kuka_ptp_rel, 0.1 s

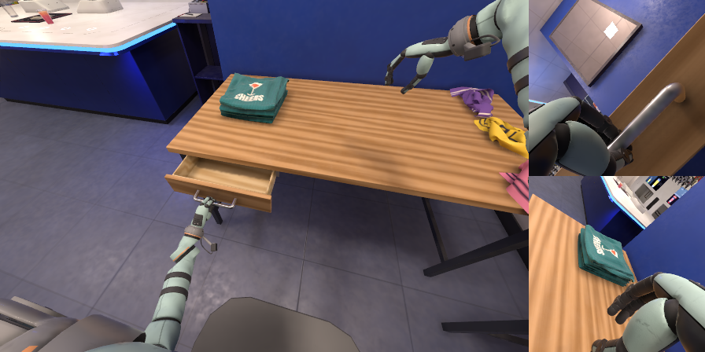R joints 88 37 -21 47 104 -98 -1, 695 -172 1115, 8 11 -99, 63 76 14, 29, tips 13 18 105, 18 60 105, 4 60 105. L joints -4 -2 21 84 -46 43 25, 464 332 733, 91 0 -42, -42 0 -91, 0, tips 13 -34 102, 17 -40 103, 5 -40 101. Torso joints 224. Base. Head 15 42. Camera 153 23 1342, 61 19 -77, 25 -97 -4

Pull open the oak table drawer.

R: GRIP(28.7)
L: PTP_REL {A1 -1.57, A2 0.72, A3 -1.27, A4 0.85, A5 2.26, A6 -0.13, A7 -1.25}
